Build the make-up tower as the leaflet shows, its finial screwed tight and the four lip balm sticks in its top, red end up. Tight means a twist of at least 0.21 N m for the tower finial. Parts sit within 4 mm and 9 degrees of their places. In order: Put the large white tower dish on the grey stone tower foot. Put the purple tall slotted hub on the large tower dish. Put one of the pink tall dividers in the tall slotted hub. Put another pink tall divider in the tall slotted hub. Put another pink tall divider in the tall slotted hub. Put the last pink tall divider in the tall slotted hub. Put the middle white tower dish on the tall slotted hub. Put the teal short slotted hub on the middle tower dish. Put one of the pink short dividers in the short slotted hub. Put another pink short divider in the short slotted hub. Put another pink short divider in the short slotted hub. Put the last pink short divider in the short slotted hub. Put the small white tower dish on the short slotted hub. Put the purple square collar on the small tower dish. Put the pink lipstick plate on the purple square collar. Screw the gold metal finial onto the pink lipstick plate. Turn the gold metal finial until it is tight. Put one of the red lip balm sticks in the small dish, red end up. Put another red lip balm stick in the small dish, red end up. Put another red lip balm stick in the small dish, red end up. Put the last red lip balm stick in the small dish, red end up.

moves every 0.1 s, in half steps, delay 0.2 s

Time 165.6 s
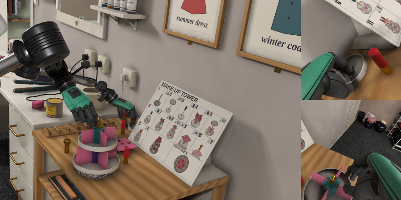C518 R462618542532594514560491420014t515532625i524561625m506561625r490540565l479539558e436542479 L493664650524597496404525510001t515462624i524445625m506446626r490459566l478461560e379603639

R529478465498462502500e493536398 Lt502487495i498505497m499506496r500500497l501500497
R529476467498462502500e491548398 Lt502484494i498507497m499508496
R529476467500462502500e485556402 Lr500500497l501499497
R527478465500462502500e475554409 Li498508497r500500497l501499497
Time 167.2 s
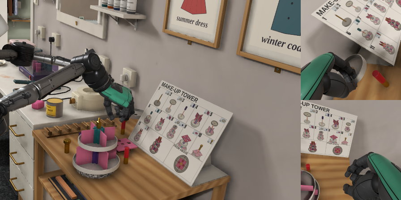C518 R486599513496596529598498521014t515532625i524561625m506561625r490540566l479539559e418572423 L486642643525597496404526514000t515460624i524447625m506447625r490459557l479459552e368590649

R517486479500474500500 L458418443498510500500
R510490490500486500500 L460424433498510500500
R502496496 L462430425500510500500
L464440419500510498500e482476505
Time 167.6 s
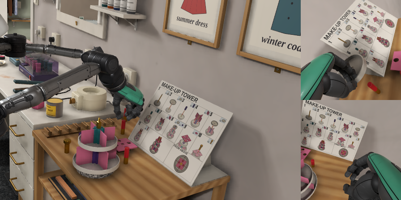C518 R490596507487596527590499544014t515532625i524561625m506561625r490540566l479539559e418572423 L477624632526596494406527521000t515460624i524447625m506447625r490457556l478458551e359583654

L465450411498510498500e492474500
L469464405498510500500
L473474399498510500500
L477486397498510500500
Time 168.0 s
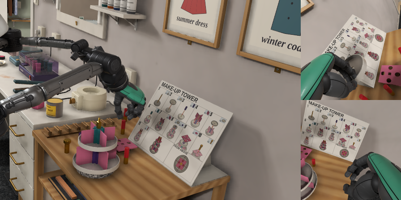C518 R491595506487595527589500546014t515532625i524561625m506561625r490540566l479539559e418571423 L469611615527596492408528527000t515460624i524447625m506447625r490457556l478458551e355578655

L479490397500508500500
L481492395500508498500e530486489
L481494395498508498500e536484485
L479496395498510498500
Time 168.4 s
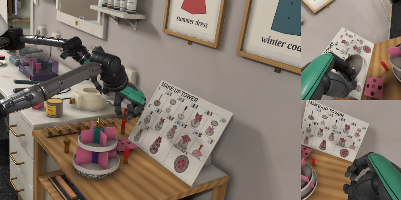C518 R491595506487596527589500546014t515532625i524561625m506561625r490540566l479539559e418571423 L464608594526596490410528533000t515460624i524447625m506447625r490457556l478458551e358576653

R500498500 L479494397500510498500
L481494397500508498500
L481498401500508500500
L486510424498506500500e539494475
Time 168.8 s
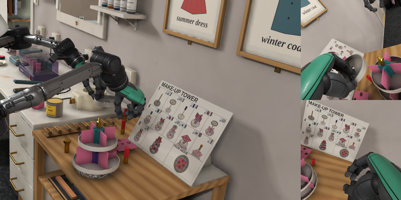C518 R491595506487596527589500546014t515532625i524561625m506561625r490540566l479539559e418571423 L459606571527595488413530539000t515460624i524447625m506447625r490457556l478458551e367573649

L491520452498504498500
L495516478
Li498506498m499508495
hold
